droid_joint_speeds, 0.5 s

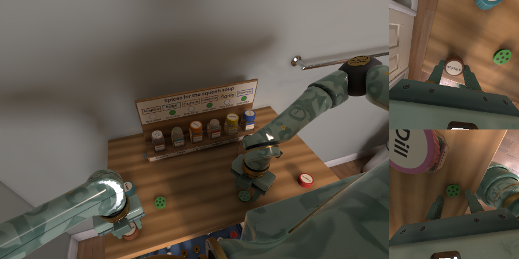R joints 90 13 -116 114 -129 80 -37, 315 -22 40, 0 0 -100, -87 -49 0, 52. L joints 64 76 -92 126 87 -82 88, 315 339 27, 0 0 -100, 18 -98 0, 45. Torso joints 375. Base. Camera 60 209 609, 70 -19 -69, -28 -96 -2

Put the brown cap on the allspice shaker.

[0.00, 0.00, 0.00, 0.00, 0.00, 0.00, 0.00, 0.53, 0.50, -0.02, 0.09, 0.10, 0.65, -0.51, 0.75, 0.68, -0.001, 0.000, 0.000, 0.000]
